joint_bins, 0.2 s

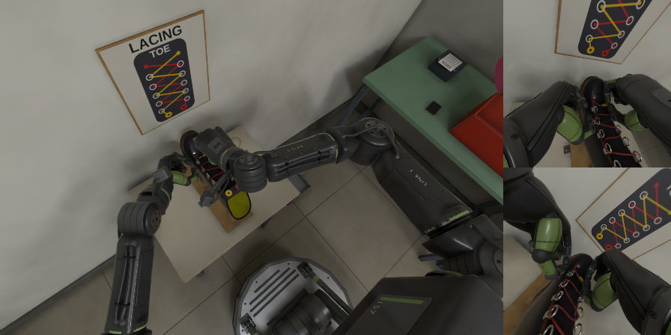R joints 81 16 -86 91 25 -78 69, 610 -5 181, 35 -12 -93, 93 15 33, 0, tips 18 38 106, 19 52 107, 7 44 70, -10 41 61, -22 40 56. L joints 56 33 -52 86 74 -48 58, 596 47 170, -9 -81 -58, -99 1 15, 5, tips 18 -32 107, 18 -62 108, 6 -43 74, -10 -40 66, -22 -39 59. Torso joints 233. Base. Camera 314 154 800, 27 -34 -90, -62 -78 11

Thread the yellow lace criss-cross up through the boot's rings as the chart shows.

122 132 134 131 125 128 141 11 128 126 129 128 132 128 127 128 129 128 128 129 128 128 129 128 128 128 128 128 128 128 14 128 128 128 128 128 128 128 128 128 128 128 128 128 128 128 128 128 128 128
